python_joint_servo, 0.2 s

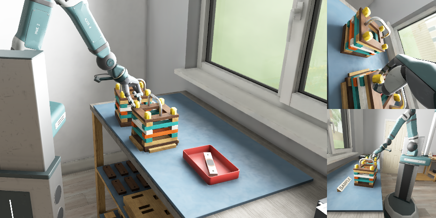R joints 53 11 141 -14 -32, 312 -347 178, -16 -32 -93, 88 -47 1, 15, tips 15 25 124, 16 68 125, 6 43 73. Torso joints 663. Base. Camera -1036 -507 714, 92 3 -38, 4 -100 3
arm.servo_j([0.931, 0.189, 2.462, -0.244, -0.562])
arm.gripper.move(0.015)
arm.move_thumb(0.015, 0.025, 0.124)
arm.move_index(0.016, 0.068, 0.125)
arm.move_middle(0.006, 0.043, 0.073)
torso.move(0.663)
base.move(0.000, 0.000, 0.000)

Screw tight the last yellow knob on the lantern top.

arm.servo_j([0.926, 0.191, 2.471, -0.267, -0.604])
arm.move_thumb(0.015, 0.026, 0.124)
arm.move_index(0.016, 0.069, 0.125)
